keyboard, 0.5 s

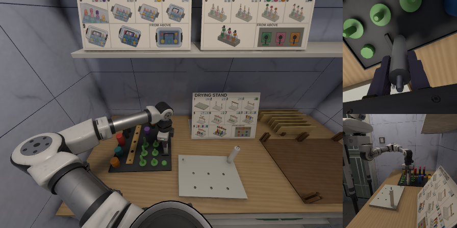R -32 533 385, 0 100 1, 17 -1 99, 24. Base. Camera 631, 0 65 76, 100 0 0

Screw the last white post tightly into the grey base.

> d7 r28 s4 q15 x9
